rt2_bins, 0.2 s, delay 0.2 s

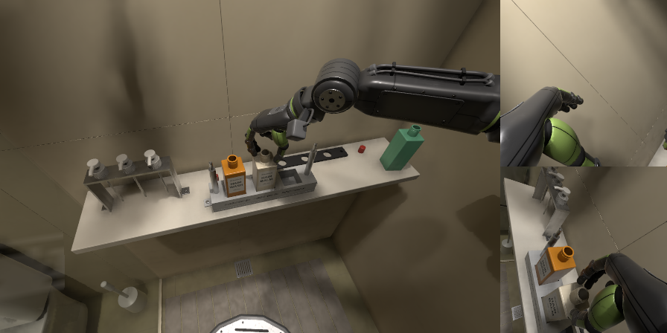R 470 -21 155, 0 1 -100, 49 87 1, 38, tips 14 20 124, 24 73 125, 7 73 125, -10 40 66, -21 39 59. L 422 124 653, 25 -4 -97, -95 16 -25, 96, tips 15 12 123, 21 -106 124, 4 -106 125, -13 -107 122, -28 -104 102. Base. Head 2 49. Camera 101 3 531, 66 2 -75, 4 -100 0

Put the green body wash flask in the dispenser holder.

0 134 109 134 128 128 101 154 128 128 128 128 128 128 128 128 128 128 128 128 128 128 128 128 128 128 128 128 128 0 128 128 128 128 128 128 128 128 128 128 128 128 128 128 128 128 128 128 128 128
